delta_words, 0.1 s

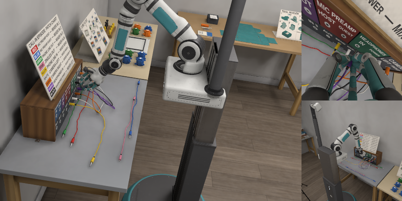R -249 1014 1615, -68 73 5, 31 21 93, 10, tips 0 -12 145, 12 -4 145, 5 8 145, -6 16 146, -14 -8 147. Camera 1169, 7 55 83, 99 -13 0

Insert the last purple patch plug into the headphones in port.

R left 6 down 7 away 1 tipaway 0 close 10t500501499i498501500m500500499r500493497l504506497
